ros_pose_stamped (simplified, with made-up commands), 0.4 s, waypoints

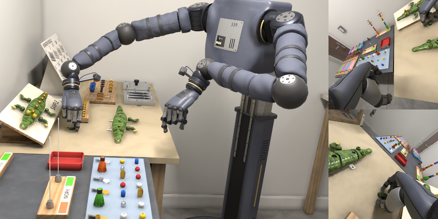R 610 -253 16, 0 0 -100, 29 96 0, 14, tips 15 26 124, 15 68 126, 7 43 74, -10 40 66, -21 39 59. L 421 100 103, 0 0 -100, -100 0 0, 34, tips 15 -13 124, 15 -80 125, 6 -43 74, -10 -41 66, -21 -39 60. Base. Camera 1177 1019 527, -58 -76 -29, -81 59 9
right_pose: {position: {x: 0.6103, y: -0.2531, z: 0.0159}, orientation: {x: -0.148, y: -0.989, z: 0.000, w: 0.001}}
right_gripper: {position: 0.0143}
right_thumb: {thumb_x: 0.0150, thumb_y: 0.0262, thumb_z: 0.1244}
right_index: {index_x: 0.0149, index_y: 0.0676, index_z: 0.1258}
right_middle: {middle_x: 0.0065, middle_y: 0.0434, middle_z: 0.0739}
right_ring: {ring_x: -0.0099, ring_y: 0.0401, ring_z: 0.0658}
right_little: {little_x: -0.0210, little_y: 0.0386, little_z: 0.0591}
left_pose: {position: {x: 0.4206, y: 0.0995, z: 0.1032}, orientation: {x: 0.708, y: -0.706, z: -0.001, w: 0.001}}
left_gripper: {position: 0.0340}
left_thumb: {thumb_x: 0.0153, thumb_y: -0.0127, thumb_z: 0.1242}
left_index: {index_x: 0.0151, index_y: -0.0802, index_z: 0.1255}
left_middle: {middle_x: 0.0063, middle_y: -0.0432, middle_z: 0.0739}
left_ring: {ring_x: -0.0098, ring_y: -0.0406, ring_z: 0.0662}
left_little: {little_x: -0.0211, little_y: -0.0390, little_z: 0.0595}
base: {forward: 0.0000, left: 0.0000, turn_left: 0.000}

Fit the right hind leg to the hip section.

right_pose: {position: {x: 0.6100, y: -0.2531, z: 0.0162}, orientation: {x: -0.148, y: -0.989, z: 0.000, w: 0.000}}
right_gripper: {position: 0.0054}
right_thumb: {thumb_x: 0.0150, thumb_y: 0.0312, thumb_z: 0.1244}
right_index: {index_x: 0.0159, index_y: 0.0606, index_z: 0.1258}
right_middle: {middle_x: 0.0064, middle_y: 0.0438, middle_z: 0.0734}
right_ring: {ring_x: -0.0100, ring_y: 0.0401, ring_z: 0.0658}
right_little: {little_x: -0.0207, little_y: 0.0387, little_z: 0.0587}
left_pose: {position: {x: 0.4204, y: 0.0996, z: 0.1032}, orientation: {x: 0.708, y: -0.706, z: -0.001, w: 0.001}}
left_thumb: {thumb_x: 0.0150, thumb_y: -0.0125, thumb_z: 0.1241}
left_index: {index_x: 0.0147, index_y: -0.0804, index_z: 0.1254}
left_middle: {middle_x: 0.0063, middle_y: -0.0437, middle_z: 0.0734}
left_ring: {ring_x: -0.0099, ring_y: -0.0406, ring_z: 0.0657}
left_little: {little_x: -0.0215, little_y: -0.0387, little_z: 0.0590}
